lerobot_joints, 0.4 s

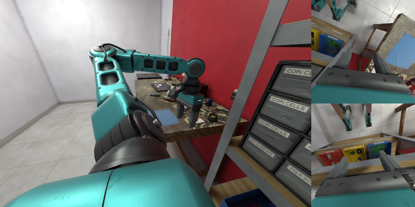R joints 95 12 -85 106 -83 95 -85, 346 27 872, 0 0 -100, 0 100 0, 94. L joints 40 118 -34 127 113 -85 32, 260 419 912, 0 -1 -100, -23 97 -1, 65. Torso joints 58. Camera 59 90 1164, 19 88 -43, 98 -21 0
{"right_j1.pos": 95.2, "right_j2.pos": 11.5, "right_j3.pos": -84.8, "right_j4.pos": 105.8, "right_j5.pos": -83.3, "right_j6.pos": 94.6, "right_j7.pos": -85.2, "right_grip.pos": 100, "left_j1.pos": 39.9, "left_j2.pos": 118.3, "left_j3.pos": -33.6, "left_j4.pos": 127.1, "left_j5.pos": 113.3, "left_j6.pos": -84.7, "left_j7.pos": 31.9, "left_grip.pos": 69, "t1.pos": 57.6}

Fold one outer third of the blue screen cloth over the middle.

{"right_j1.pos": 95.2, "right_j2.pos": 11.5, "right_j3.pos": -84.8, "right_j4.pos": 105.8, "right_j5.pos": -83.3, "right_j6.pos": 94.6, "right_j7.pos": -85.2, "right_grip.pos": 100, "left_j1.pos": 35.3, "left_j2.pos": 114.2, "left_j3.pos": -39.7, "left_j4.pos": 112.2, "left_j5.pos": 107.8, "left_j6.pos": -81.2, "left_j7.pos": 30.7, "left_grip.pos": 51, "t1.pos": 57.6}
